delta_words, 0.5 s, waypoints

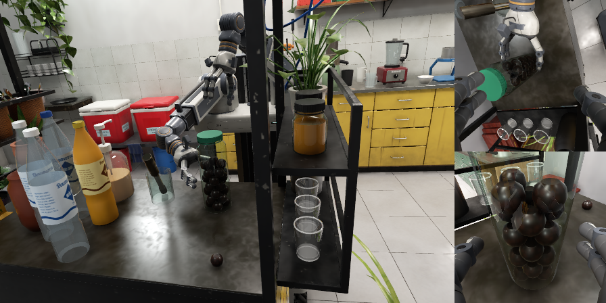R -102 413 853, 65 34 -68, -72 -1 -69, 107, tips 0 -62 146, 12 62 147, -12 62 147. L -43 192 968, -25 92 -31, 54 40 74, 100, tips 0 59 145, 12 -58 146, -12 -58 146. Camera 1404, -3 37 93, 100 9 0

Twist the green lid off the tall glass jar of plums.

R right 23 down 13 near 23 cw 1 open 2t500499499i500501500m500501500 L right 0 close 1t500501500i500500500m500500500
